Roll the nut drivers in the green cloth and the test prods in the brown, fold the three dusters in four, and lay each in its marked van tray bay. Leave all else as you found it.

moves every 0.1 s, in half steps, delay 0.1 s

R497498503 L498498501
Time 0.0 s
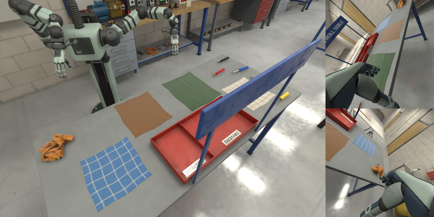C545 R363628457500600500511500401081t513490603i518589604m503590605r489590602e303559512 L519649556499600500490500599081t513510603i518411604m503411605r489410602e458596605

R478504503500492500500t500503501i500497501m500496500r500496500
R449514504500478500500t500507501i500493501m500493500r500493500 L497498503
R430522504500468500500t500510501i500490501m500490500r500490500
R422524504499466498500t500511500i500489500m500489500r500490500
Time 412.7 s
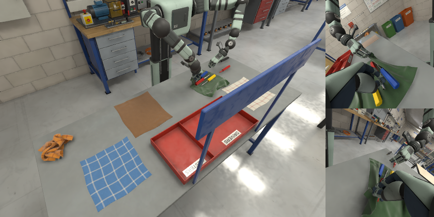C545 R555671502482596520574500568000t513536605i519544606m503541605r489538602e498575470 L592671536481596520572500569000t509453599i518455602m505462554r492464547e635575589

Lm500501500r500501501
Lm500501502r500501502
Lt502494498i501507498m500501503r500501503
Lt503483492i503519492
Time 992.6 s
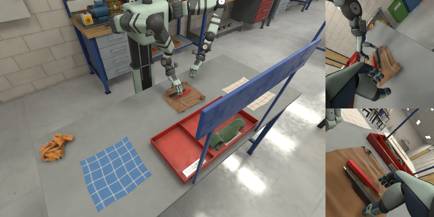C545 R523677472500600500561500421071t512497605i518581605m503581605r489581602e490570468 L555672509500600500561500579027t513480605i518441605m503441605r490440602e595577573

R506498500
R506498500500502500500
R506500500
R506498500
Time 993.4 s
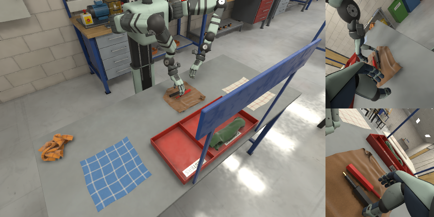C545 R527677472500600500559500419072t512497605i518581605m503582605r489582602e491572469 L555672509500600500561500579027t513480605i518441605m503441605r490440602e595577573

hold
hold
R496498501
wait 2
R496502501
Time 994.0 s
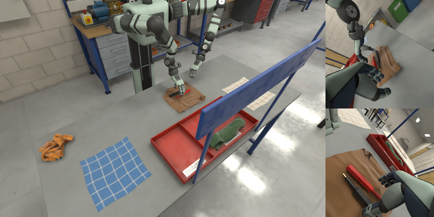C545 R527677472500600500559500419072t512497605i518581605m503582605r489582602e491572468 L554672509500600500561500579027t513480605i518441605m503441605r490440602e595577573

R496506501
R498510501
R498510501
R498510501
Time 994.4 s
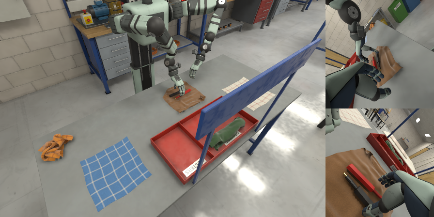C545 R527679472499600500559500419072t512497605i518581605m503582605r489582602e491573468 L555672509500600500561500579027t513480605i518441605m503441605r490440602e595577573

R498510501
R496510501
R496510501
R496510501499500498500
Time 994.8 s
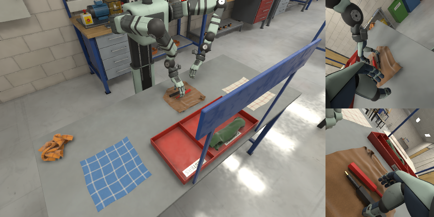C545 R527681472500600500559500419072t512497605i518581605m503582605r489582602e492575469 L555672509500600500561500579027t513480605i518441605m503441605r490440602e595577573

R498510501
R498510501e494520489
R498508501
R496504499
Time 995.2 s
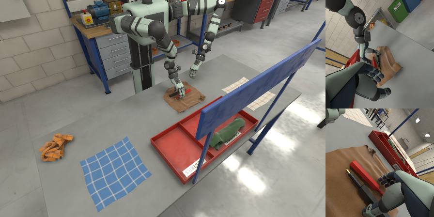C545 R528684472500600500559500419072t512497605i518581605m503582605r489582602e491579467 L555672509500600500561500579027t513480605i518441605m503441605r490440602e595577573

L496500501
hold
hold
R497498503t500502500i500497500m500497500r500497500
Rt500506500i500494500m500494500r500494500
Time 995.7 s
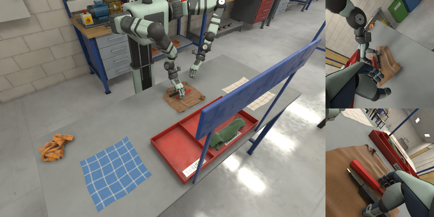C545 R527684472500600500559500419072t512497605i518581605m503582605r489582602e491579467 L554672509500600500561500579027t513480605i518441605m503441605r490440602e595577573

R497500503t500509500i500491500m500491500r500491500
R496500506t500511500i500490500m500489500r500490500
Rt500510500i500495500m500495500r500495500
R495498504t500504500i500495500m500495500r500495500
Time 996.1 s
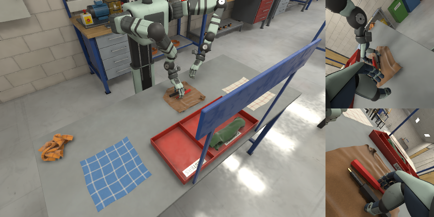C545 R527684473500600500559500419052t512507605i518571605m503571605r489571602e491579468 L554672509500600500561500579027t513480605i518441605m503441605r490440602e595577573

R495498504t500503500i500496500m500496500r500496500
R497498503i500498500m500499500
R497498503t501506500i500496500m500498500
R495500504t500501500i500499500
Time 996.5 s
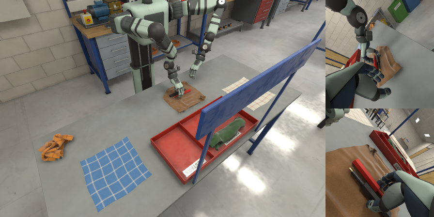C545 R527684474500600500559500419044t512511605i518567605m503568605r489567602e492579468 L554672509500600500561500579027t513480605i518441605m503441605r490440602e595577573

Rt500502500i500498500m500498500
Rt500499500i500501500m500499500
R498498501
hold
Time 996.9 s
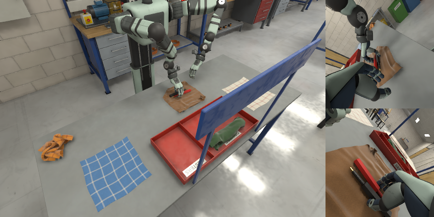C545 R526684474500600500559500419041t513513605i518566605m503566605r489567602e492580468 L554672509500600500561500579027t513480605i518441605m503441605r490440602e595577573

hold
hold
hold
R499498498
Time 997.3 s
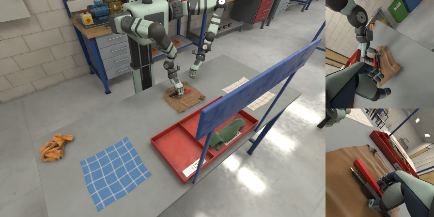C545 R527684474500600500559500419041t513512605i518567605m503566605r489567602e492579468 L554672509500600500561500579027t513480605i518441605m503441605r490440602e595577573

R501498496501500502500
R502500493
R502500493
R503498495
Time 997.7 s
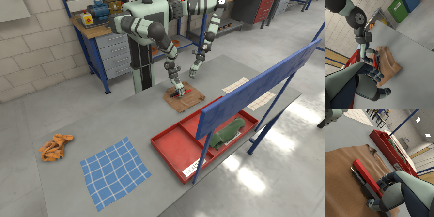C545 R527684473499600500559501419042t513512605i518567605m503566605r489567602e491579468 L554672509500600500561500579027t513480605i518441605m503441605r490440602e595577573

R503498495
R502498493
R502498493
hold
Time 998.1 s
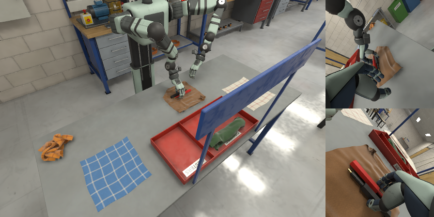C545 R529684471499600500559500419042t513512605i518567605m503566605r489567602e491579467 L554672509500600500561500579027t513480605i518441605m503441605r490440602e595577573

hold
hold
Rt500497500i500503500m500504500r500503500
Rt500496500i500504500r500504500
hold
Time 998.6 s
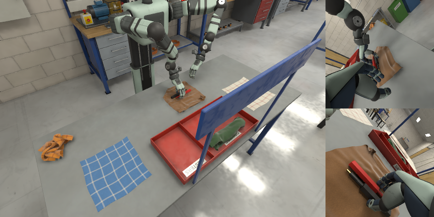C545 R529684471499600500559500419043t513512605i518567605m503567605r489567602e491579467 L554672509500600500561500579027t513480605i518441605m503441605r490440602e595577573

hold
Rm500501500
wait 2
R496490501 L496498501499502498500
R496482501
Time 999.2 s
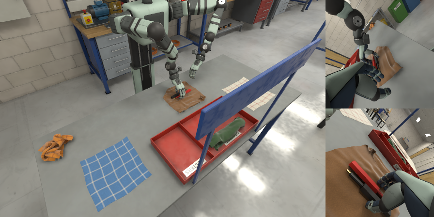C545 R529684471499600500559501419050t513508605i518571605m503571605r489571602e491578467 L554672509500600500561500579027t513480605i518441605m503441605r490440602e595577573

R497478499 L494498502500502500500
R497476499499500498500 L494498500
R496476501 L494498500498502501500
R496480501
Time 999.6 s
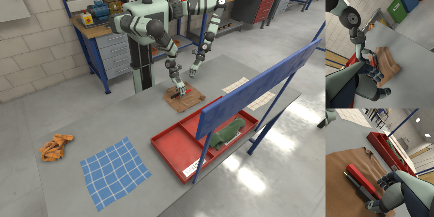C545 R529679471500600500559500419050t513508605i518571605m503571605r489571602e490574467 L554672509500600500562500578027t513480605i518441605m503441605r490440602e595577572

R498488501 L496500501500502500500
hold
R498498501
hold
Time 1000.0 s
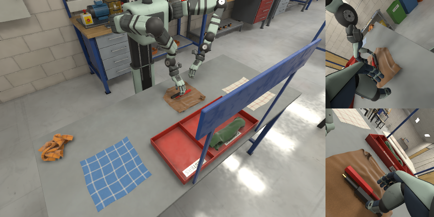C545 R529677471500600500559500419050t513508605i518571605m503571605r489571602e490573467 L554672509500600500563500577027t513480605i518441605m503441605r490440602e595577572

R496498501500498500500t500501500i500498500m500498500r500498500 Lt500501500i500499500m500499500r500499500
R489496504500486500500t500504500i500495500m500495500r500495500 L494498500t500503500i500497500m500498500r500498500
R478494505500474500500m500495500 L491498499500504500500
R474494504500470500500t500504500i500495500m500495500r500495500 L489500499
